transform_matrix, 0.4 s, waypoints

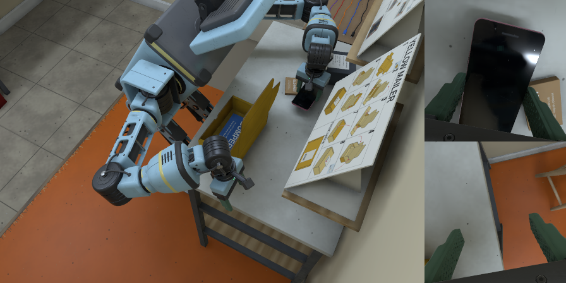R 455 -408 956, 26 1 -97, 2 -100 0, 80. L 490 134 867, 0 2 -100, -99 11 0, 69. Base. Camera 652 -809 1951, -30 45 -84, 87 49 -4
right matrix: 0.965 0.023 0.262 0.455 0.023 -1.000 0.005 -0.408 0.262 0.001 -0.965 0.956; gripper: 0.080
left matrix: -0.106 -0.994 0.001 0.490 -0.994 0.106 0.024 0.134 -0.024 0.001 -1.000 0.867; gripper: 0.069
base: 0.000 0.000 0.000

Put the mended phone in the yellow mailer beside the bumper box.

right matrix: 0.965 0.023 0.262 0.455 0.022 -1.000 0.004 -0.408 0.262 0.002 -0.965 0.956
left matrix: -0.088 -0.996 0.005 0.356 -0.996 0.088 -0.014 0.100 0.014 -0.006 -1.000 0.949; gripper: 0.065
